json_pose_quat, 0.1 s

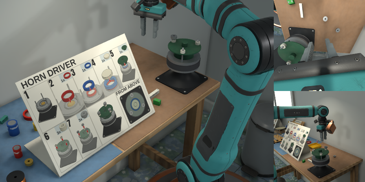R 461 -83 205, 1 0 -100, 89 46 1, 36. Base. Camera -501 712 818, 65 -50 -58, -61 -79 0
{"arm": {"position": [0.461, -0.083, 0.205], "rotation": [0.002, 0.520, 0.854, 0.003], "gripper": 0.036}, "base": [0.000, 0.000, 0.000]}

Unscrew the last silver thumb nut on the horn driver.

{"arm": {"position": [0.450, -0.111, 0.210], "rotation": [0.001, 0.758, 0.652, -0.002]}}
